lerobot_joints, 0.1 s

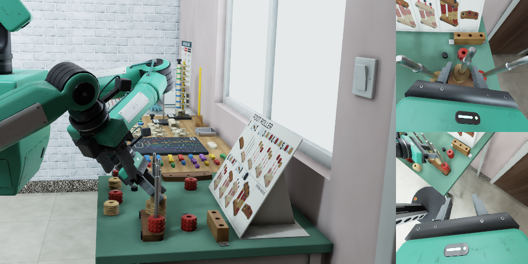R joints 128 98 -101 127 -65 82 -20, 408 -391 254, 33 46 -82, 81 -59 0, 51. L joints 102 4 -108 121 49 -89 -62, 484 -79 97, 71 -6 -70, -10 -100 -1, 50. Torso joints 498. Camera 499 -1319 523, 6 98 -20, 100 -6 3
{"right_j1.pos": 128.2, "right_j2.pos": 98.3, "right_j3.pos": -101.1, "right_j4.pos": 127.5, "right_j5.pos": -64.9, "right_j6.pos": 81.7, "right_j7.pos": -19.8, "right_grip.pos": 46, "left_j1.pos": 102.1, "left_j2.pos": 3.6, "left_j3.pos": -108.2, "left_j4.pos": 121.3, "left_j5.pos": 49.3, "left_j6.pos": -89.1, "left_j7.pos": -61.7, "left_grip.pos": 45, "t1.pos": 498.0}

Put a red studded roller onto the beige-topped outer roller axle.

{"right_j1.pos": 128.2, "right_j2.pos": 98.3, "right_j3.pos": -101.1, "right_j4.pos": 127.5, "right_j5.pos": -64.9, "right_j6.pos": 81.7, "right_j7.pos": -19.8, "right_grip.pos": 46, "left_j1.pos": 105.9, "left_j2.pos": 5.1, "left_j3.pos": -103.6, "left_j4.pos": 122.1, "left_j5.pos": 54.7, "left_j6.pos": -90.1, "left_j7.pos": -64.6, "left_grip.pos": 45, "t1.pos": 497.9}
